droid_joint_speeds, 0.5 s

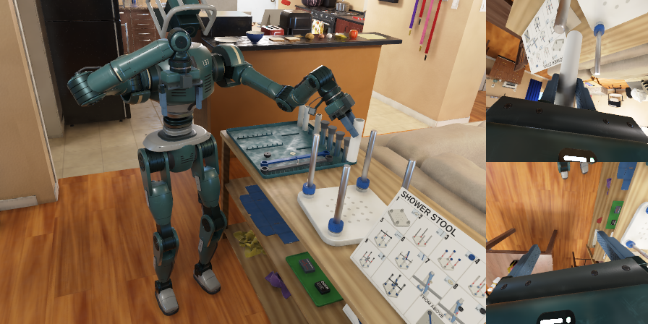R joints 104 43 -68 110 -69 115 -107, 377 -178 478, 0 0 -100, 0 100 0, 110. L joints 72 18 -33 67 15 -91 36, 709 274 423, 65 26 -71, -36 93 2, 32. Torso joints 495. Base. Camera 1397 -696 909, -70 53 -48, 58 81 4

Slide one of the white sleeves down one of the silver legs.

[0.00, 0.00, 0.00, 0.00, 0.00, 0.00, 0.00, 0.00, 0.05, -0.14, -0.04, -0.13, -0.07, 0.06, 0.08, 1.00, 0.000, 0.000, 0.000, 0.000]
